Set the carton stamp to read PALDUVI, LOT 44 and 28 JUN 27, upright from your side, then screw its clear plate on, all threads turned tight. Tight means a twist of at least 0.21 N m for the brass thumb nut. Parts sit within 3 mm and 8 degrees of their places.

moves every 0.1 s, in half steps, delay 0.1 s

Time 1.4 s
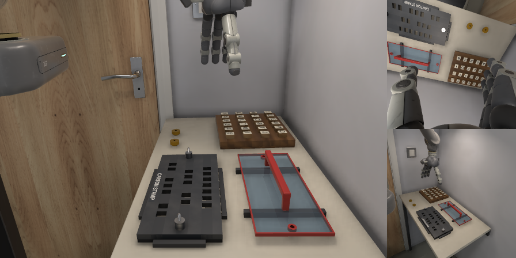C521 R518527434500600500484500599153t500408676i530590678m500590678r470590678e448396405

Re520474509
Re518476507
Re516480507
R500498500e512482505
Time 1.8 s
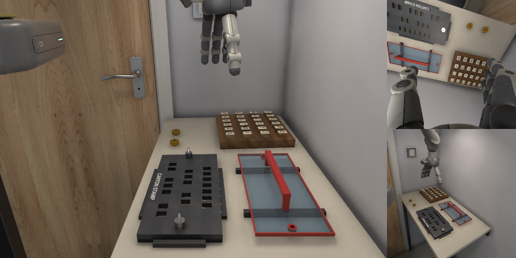C521 R518527434500600500484500599153t500408676i530590678m500590678r470590678e453389407

Re510486502
hold
R500498498
hold
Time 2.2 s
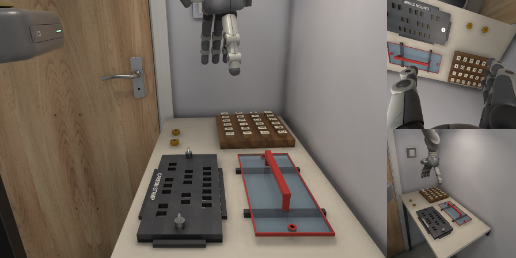C521 R518527434500600500484500599153t500408676i530590678m500590678r470590678e455387407

hold
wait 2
Ri500502499r500502499
Ri500511495r500511495
Ri500517491r500517491
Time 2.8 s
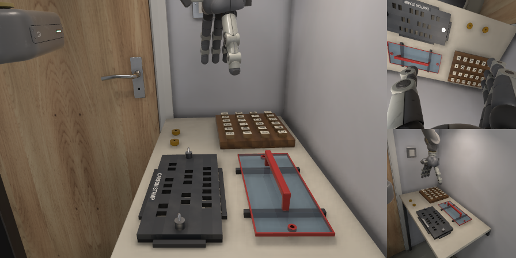C521 R518527434500600500484500599153t500408676i530590678m500590678r470590678e454387407

Ri500523487r500523487
Ri500521487r500521487
Ri500518487r500518487
Ri500511491r500511491
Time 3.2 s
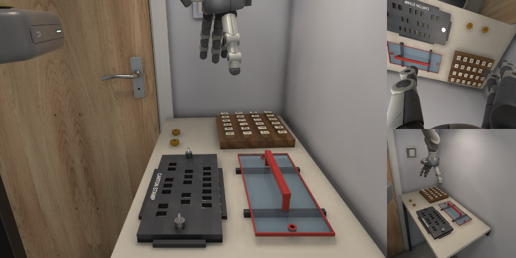C521 R518527434500600500484500599153t500407676i530613666m500590678r470613666e454387407

hold
hold
R508502508500488500500t500509500m500492500
R515504517500474500500t500512500m500488500
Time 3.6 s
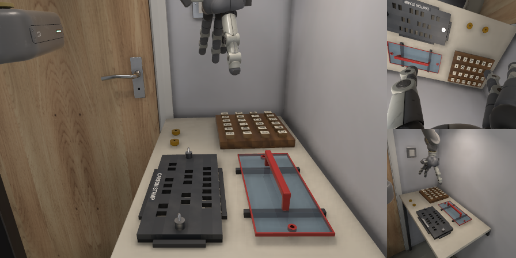C521 R518527434500600500484500599153t500407676i530624657m500590678r470624657e454387407

R529514529500456500500t500511500m500489500
R540522540500438500500t500509499m500490499
R548534548500426500500t500508499m500489499
R554546551500420500500t500507500m500489500
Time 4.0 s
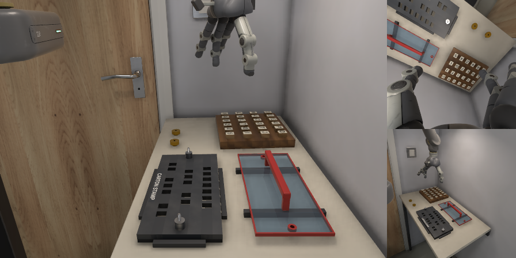C521 R524530440500600500452500588134t500420676i530624657m500577679r470624657e461392408

R554556553502418500500t500507500m500488500
R552560552502418498500t500507500m500488500
R548562548502424498500t500507500m500488500e557566519
R542560542500434498500t500508499m500488500
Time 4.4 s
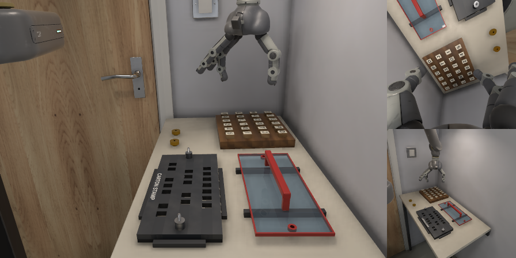C521 R536542452499600500409499542111t500428676i530624657m500562678r470624657e476406411

R533548534500450498500t500508499m500488500
R521532521502468498500t500509500m500488500
R510514508502484498500t500509500m500488500
Rt500510500m500488500
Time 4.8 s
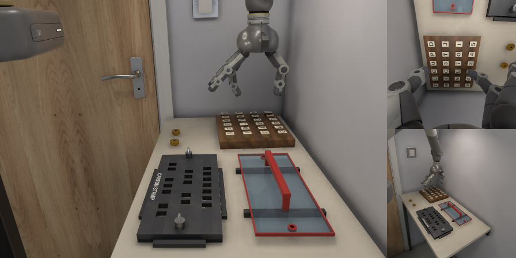C521 R544553460499600500400499502085t500438676i530624657m500546678r470624657e485419414

Rt500510500m500488500
Rt500510500m500488500
Rt500511500m500488500
Rt500512500m500495500
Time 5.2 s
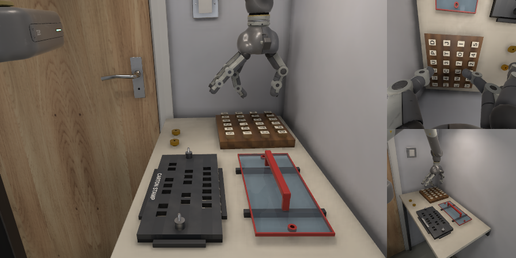C521 R544553460500600500400500501063t500447676i530624657m500534678r470624657e485419414

Rt500512500m500495500
Rt500512500m500497500
Rt500512500
Rt500512500
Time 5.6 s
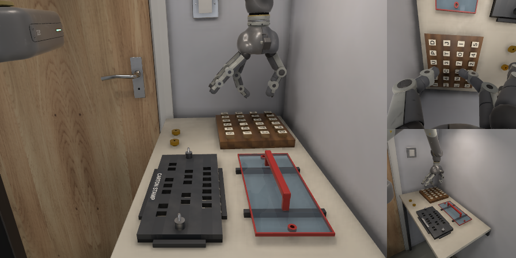C521 R544553460500600500400500501041t500462676i530624657m500526678r470624657e485419414

Rt500505499i500499501m500492498r500499501
Rt500502500i500501500m500499500r500501500
R500504500t500505499i500500501m500494498r500500501
R500512500t500512497i500494505m500486495r500494505
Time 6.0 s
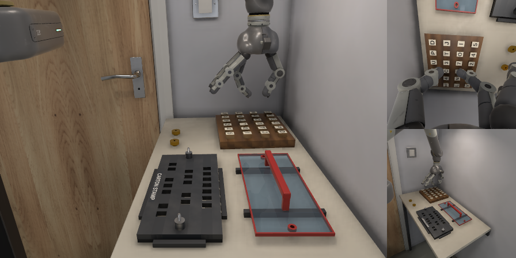C521 R544553460500600500400500501029t500469676i530625657m500521677r470625657e485419414

R484526489t500501500i500499500m500502500r500499500
R448542466t500500501i500502498m500507502r500502498
R416554444
R405558436
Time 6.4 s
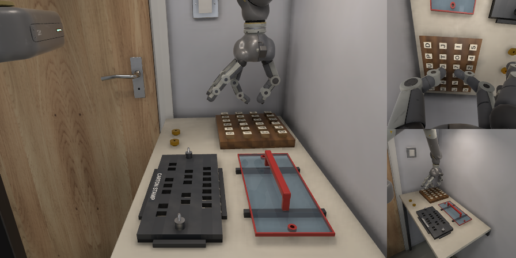C521 R539559456500600500400500501022t500474675i530623658m500519676r470623658e485419413

R420554446
R459544472500502500500
R488530493
R500514500
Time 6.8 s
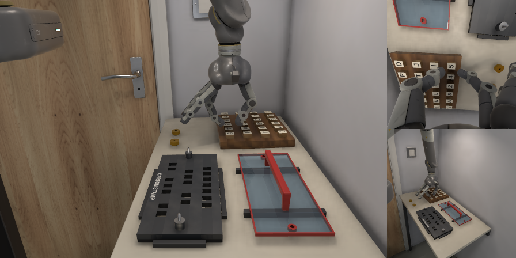C521 R523570446501600500400501502029t500473676i530625656m500524678r470625656e484417412

hold
hold
hold
R498508500
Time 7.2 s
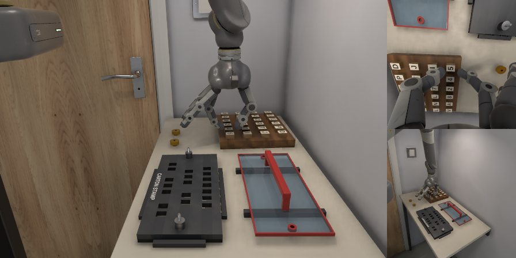C521 R523572445500600500400500502029t500473676i530625656m500524678r470625656e485418412

R498518500
R500520500
R500518500
R500514500
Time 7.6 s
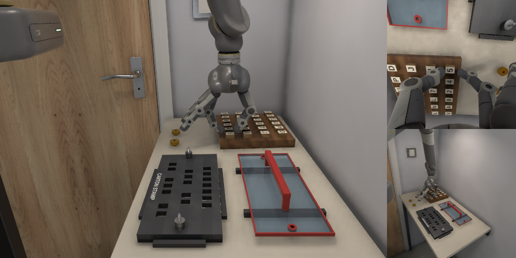C521 R523576446500600500400500502029t500473676i530625656m500524678r470625656e487421413

R500512498
hold
R500502500
hold
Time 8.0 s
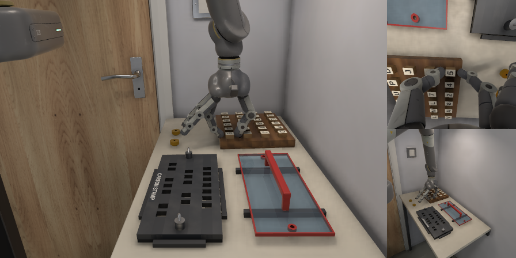C521 R523578445500600500400500502029t500473676i530625656m500524678r470625656e487422414

hold
hold
R500502500
hold
R500502500
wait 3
Rt500504500m500496500
Rt500505500
Rt500505500m500495500
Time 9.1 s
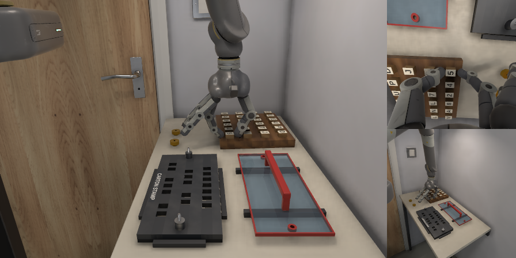C521 R523578445501600500400501502028t500473676i530625656m500524678r470625656e487422414

Rt500502500m500495500
Rm500499500
Rt500507498i500497503m500491497r500497503
Rt500514495i500493506m500482492r500493506
Rt500519493i500493506m500475489r500493506
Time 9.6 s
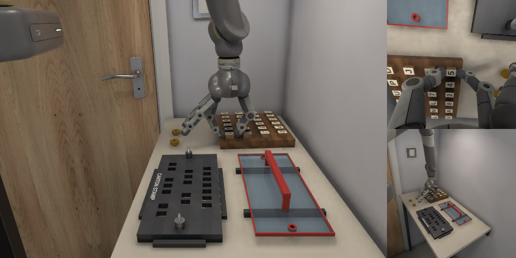C521 R523578446501600500400501502021t500476676i530625657m500520678r470625657e487422414

Ri500492506r500492506
R498500500i500492506r500492506
Ri500492506r500492506
R496500498i500492505r500492505
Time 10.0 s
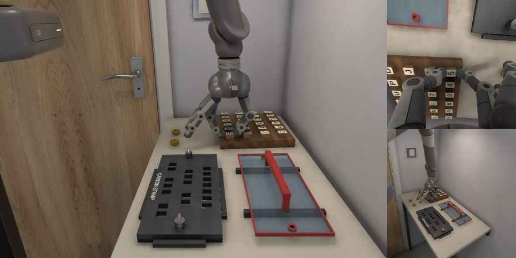C521 R523578446501600500400501502018t500478676i530616664m500519677r470616664e487422414

R492500494i500492505r500492505
R486500489i500492505r500492505
R483500485i500492505r500492505
R481502483i500492505r500492505
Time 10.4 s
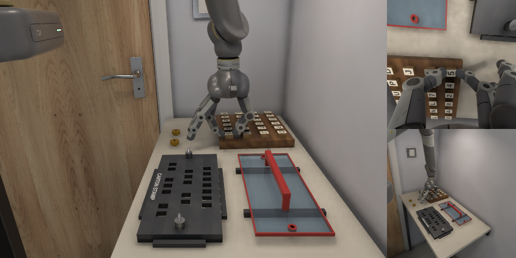C521 R522578445501600500400501502018t500478676i530606671m500519677r470606671e487422414

R483500483
R487500485
R491502488
hold
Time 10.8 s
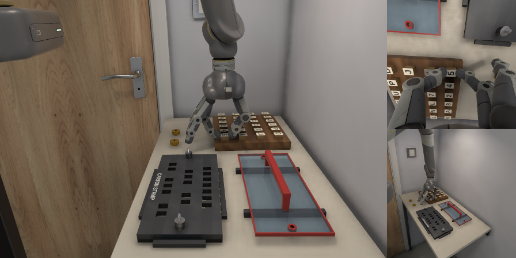C521 R519578442501600500400501502018t500478676i530599675m500519677r470599675e486420413

R496500496
hold
hold
R498500498500498500500
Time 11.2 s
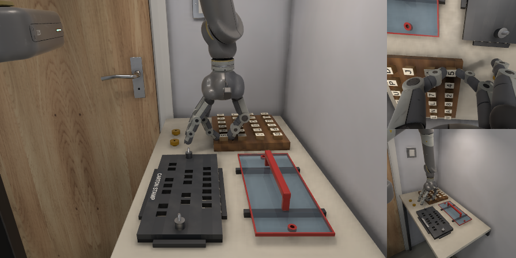C521 R518578441500600500400500502018t500478676i530598675m500519677r470598675e486420413

hold
hold
hold
Rt500515494m500479491
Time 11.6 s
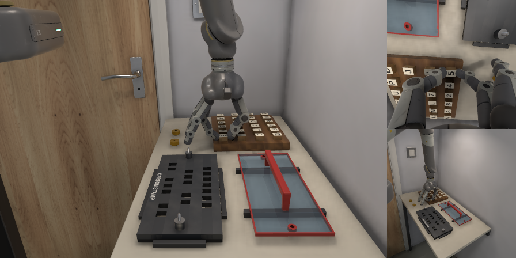C521 R518578441501600500400501501018t500478676i530598675m500519677r470598675e486420413

Rt500506498m500491497
Rt500499500m500501500
Rt500498500m500502500
Rt500497500m500502500
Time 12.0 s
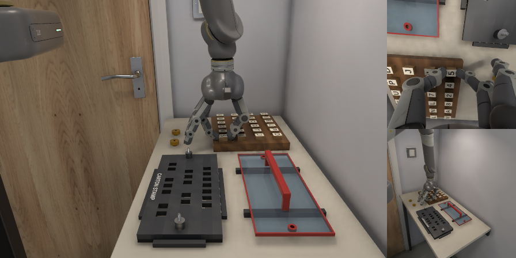C521 R518578441500600500400500501021t500477676i530598675m500521678r470598675e486420413

Rt500497500m500502500
hold
Rt500498500
Rt500498500
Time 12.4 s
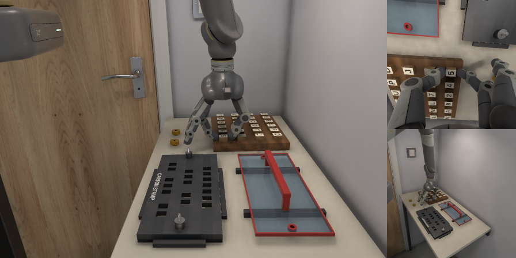C521 R518578441500600500400500501027t500473676i530598675m500523678r470598675e486420413

hold
Rt500499500
R500492498
R502484500t500498500i500502499m500503500r500502499
R516474505t500496500i500514492m500505500r500514492
R538466510i500515491m500505500r500515491
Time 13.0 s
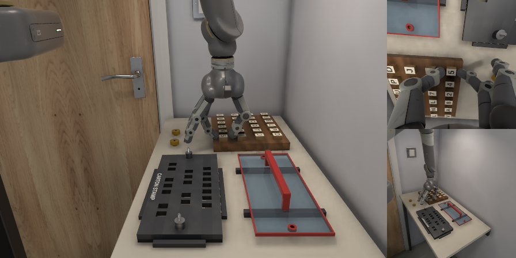C521 R518576441501600500400501501028t500472676i530598675m500523678r470598675e486419412

R573464517i500513491r500513491e509506488
R607468525t500503500i500516487m500498500r500516487
R623480532t500504499i500512490m500495499r500512490
R623496530500502500500t500501500i500510492m500499500r500510492
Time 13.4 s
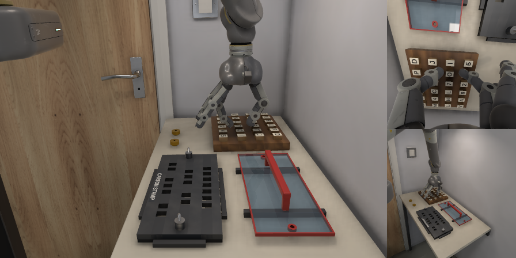C521 R537568446500600500400500501034t500470676i530618662m500527678r470618662e490423409

R597510522t500503499i500503497m500495499r500503497
R565520517t500509498i500495504m500487496r500495504
R534522510t500501500i500500499m500499500r500500499
R510518502t500499501i500502498m500504502r500502498
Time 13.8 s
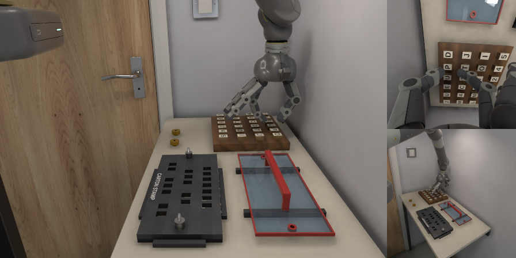C521 R555570450499600500400499502024t500474675i530623659m500521677r470623659e494435410

R500510500
Rm500504501
R500500500500500500500
hold
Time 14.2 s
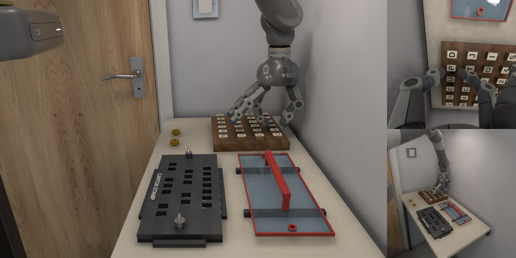C521 R556573451500600500400500502028t500473676i530624657m500524678r470624657e495437411

hold
R498510498
R498518498500500498500
R500520498
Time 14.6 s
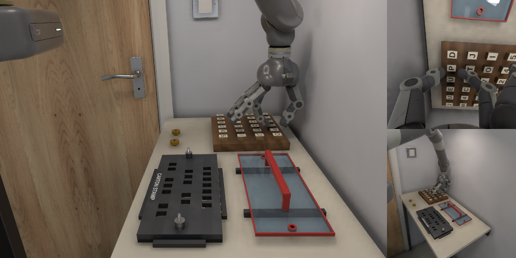C521 R556574451500600500400500502029t500473676i530624657m500525678r470624657e495438411

R500516500
R500514500
R500510500t500504500m500496500
Rt500505500
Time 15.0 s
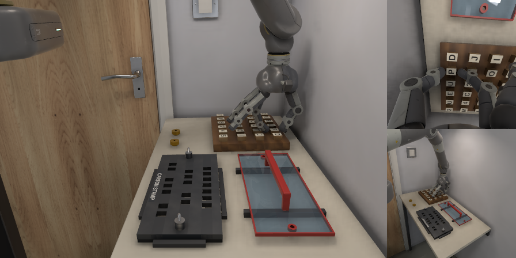C521 R557578450501600500400501502029t500473676i530624657m500525678r470624657e496440411

R500502500t500505500m500496500
Rt500505500m500495500
Rt500502499i500500501m500496499r500500501
Rt500508497i500496503m500487495r500497503
Rt500513494i500493506m500479491r500493506
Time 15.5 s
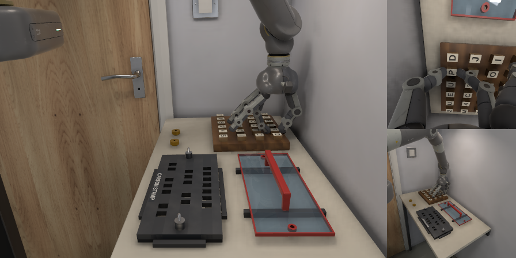C521 R557578450501600500400501502021t500477676i530625657m500521678r470625657e496441411

Rt500515494i500493506m500478490r500493506
Ri500492506m500478491r500492506
Ri500492506r500492506
R500498500i500492506r500492506
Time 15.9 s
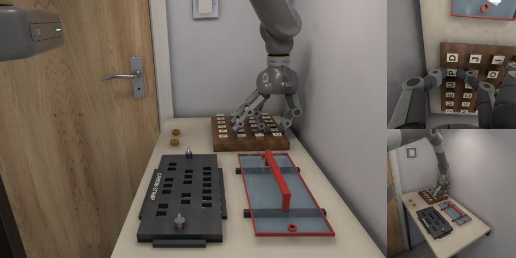C521 R557578450501600500400501502018t500478675i530616664m500520677r470616664e496441411

R500492500i500492505r500492505
R500484500i500492505r500492505
R498474498i500492505r500492505
R496464498i500492505r500492505
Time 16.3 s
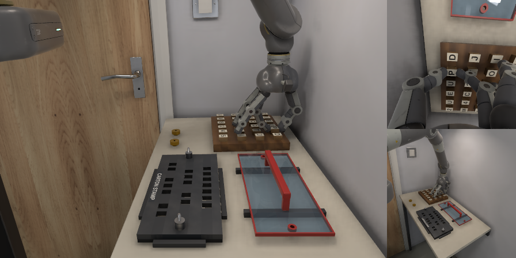C521 R557577450501600500400501502018t500478675i530607670m500520677r470608669e496440411

R488458489i500492504r500492505
R473460475
R454466456i500495502r500497501
R435472441i500496502
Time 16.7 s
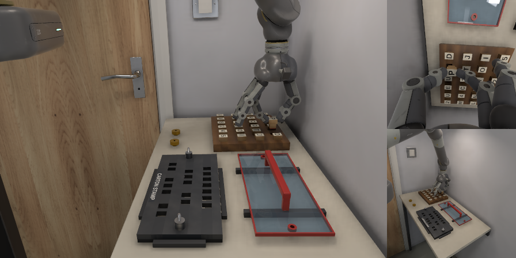C521 R553568448501600500400501502018t500478675i530598675m500520677r470599675e493431408

R423482428500502502500e469434467
R415490424r500497501
R413496422
R414498420
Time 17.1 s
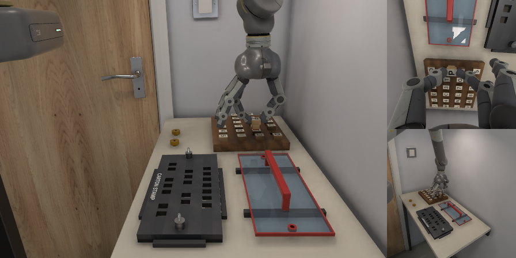C521 R537564433501600500400501503018t500478675i530595676m500520677r470597675e486416401

R414504420
R415508422500502502500
R419514428
R429522437
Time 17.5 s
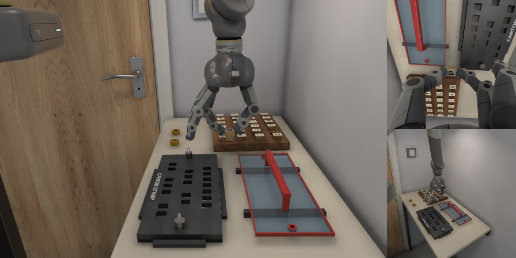C521 R518565415501600501400501504018t500478675i530594677m500520677r470595676e480406393

R448528454
R467530470
R485530485
R494528496
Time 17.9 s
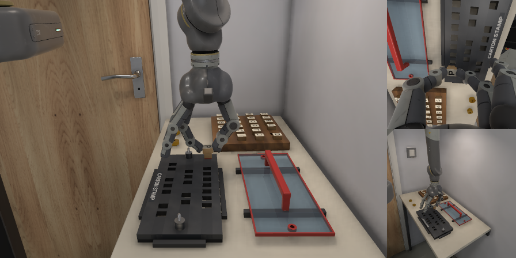C521 R506570404501600501400501504018t500478675i530594677m500520677r470595676e481406391

R500516500
hold
hold
R502502500
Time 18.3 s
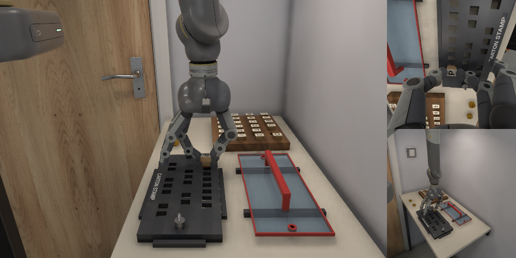C521 R505574404500600500400500504018t500478675i530594677m500520677r470595676e483409392

R504506500
R502508500
R500508500
R500508500
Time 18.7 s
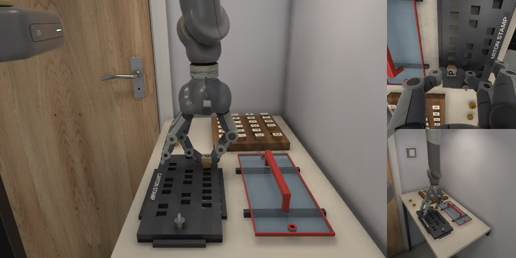C521 R505575404500600500400500504018t500478675i530594677m500520677r470595676e484410393

R500508500
R500506500
R500502500
hold
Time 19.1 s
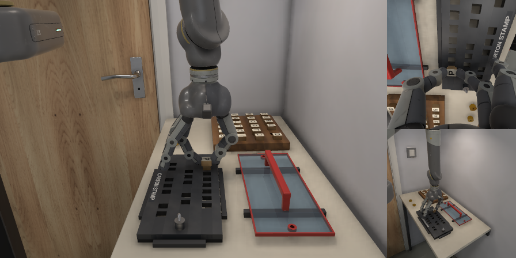C521 R505577404500600500400500504018t500478675i530594677m500520677r470595676e485412393

hold
R500506500
R500512500t500510497m500483494
R500512500t500504499m500494498
R500508500t500499500m500501500
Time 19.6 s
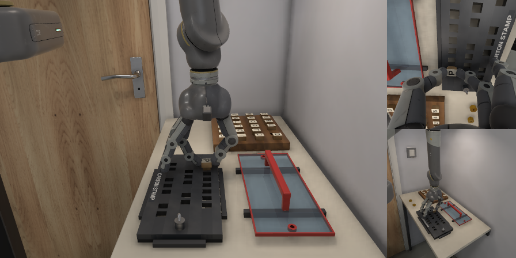C521 R505578404500600500400500504019t500478675i530594677m500520677r470595676e485413394

Rt500498500m500502500
Rt500497500m500502500
R500490498
R500478502t500497500m500503500
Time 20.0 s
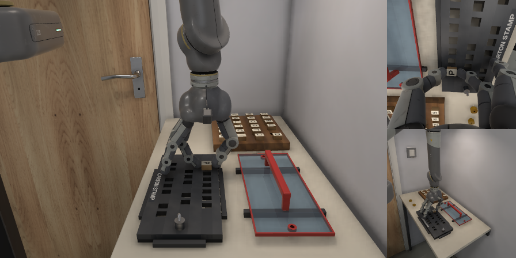C521 R505579404500600500400500504024t500476676i530594677m500523678r470595676e486414394

R503468518t500494500i500515492m500505500r500514492
R506462538i500517491m500505500r500517491
R513462569i500517490m500504500r500517490e478476535
R520466597i500516489r500515490
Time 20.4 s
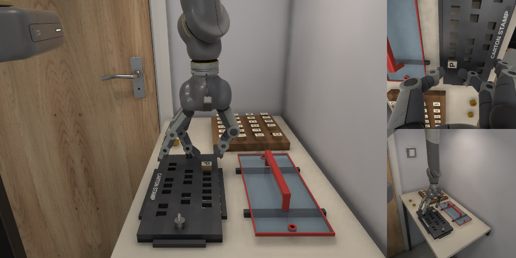C521 R506572410500600500400500504034t500471676i530608670m500527678r470608669e481407397

R523472617i500514489r500513490
R524480623t500499500r500511492
R524490625500498500500
R524498625t500503500i500503497m500496500r500503497
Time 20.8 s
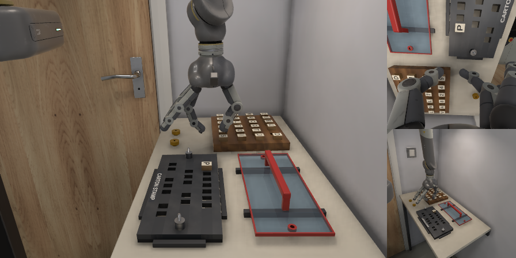C521 R511566432500600500400500504036t500469676i530622659m500529678r470622660e479407407

R524502627t500503499i500501500m500495499r500499500
R522502625t500503500i500501499m500498500r500501499
R521508615500498500500t500504499i500499501m500494498r500500501e499542564
R519514603t500509498i500493506m500486496r500496503
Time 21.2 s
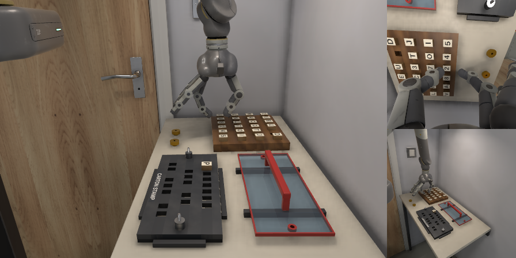C521 R516566460500600500400500503031t500471675i530624657m500525677r470623658e480414421

R515520577t500501500i500501500m500497500r500499501
R510524548t500506499i500496503m500492498r500498502
R505522520t500496502i500504497m500508503r500505496
R502516504r500505496
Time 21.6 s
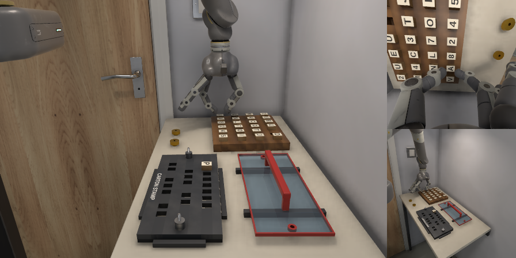C521 R519571478499600499400499502019t500476674i530622659m500518676r470620661e480424432

hold
hold
Rt500499500
Rm500501500
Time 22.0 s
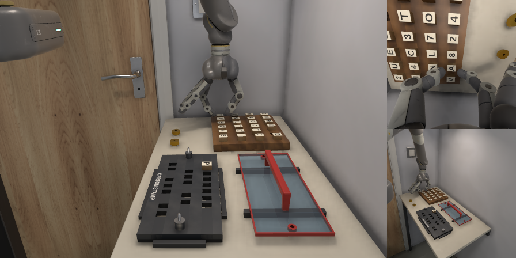C521 R520573479500600500400500502028t500473676i530624658m500524678r470624658e481426432

R500502498
R500510498
R498518498500500498500
R498520500
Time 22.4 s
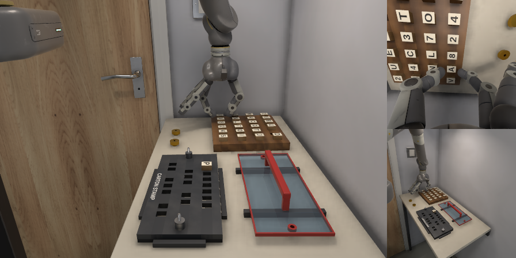C521 R520574479500600500400500502029t500473676i530624658m500525678r470624657e481426432

R498518500
R500512500
R500508500t500505500m500496500
Rt500505500m500495500
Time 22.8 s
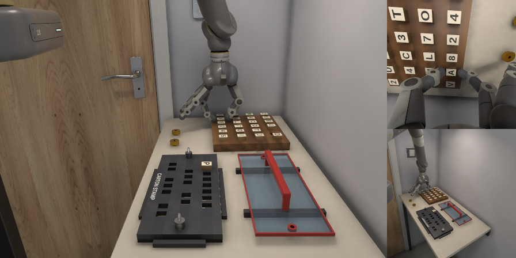C521 R519578479501600500400501502029t500473676i530624658m500525678r470624657e482429434

R500502500t500505500m500495500
Rt500505500m500495500
Rt500503499m500495498
Rt500508497i500498502m500486495r500496503
R500502500t500513494i500494505m500478490r500493506
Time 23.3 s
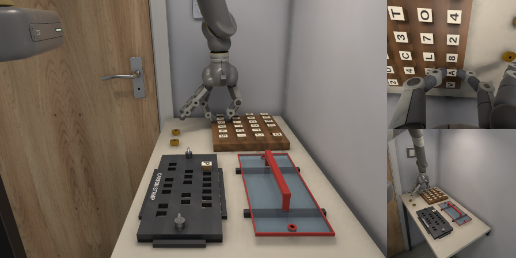C521 R519578479501600500400501502021t500477676i530624658m500521679r470624657e482429434

Rt500515494i500490508m500477490r500493506
Rt500515494i500491507m500477490r500492506
Ri500492506m500477491r500492506
Ri500492505r500492506
